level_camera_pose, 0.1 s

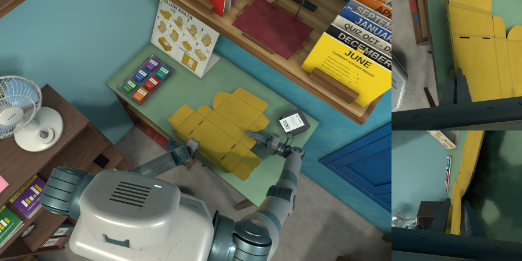R 278 1288 451, -84 23 50, 18 97 -16, 30. L 8 1309 388, 28 87 40, 49 -49 72, 3. Base. Camera 1369, 0 94 35, 100 0 0
R569822363416523550518597484030 L502827347528587540549451572003 B500500500

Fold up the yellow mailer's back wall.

R563824367417524550518597484030 L502827347528588539549452573000
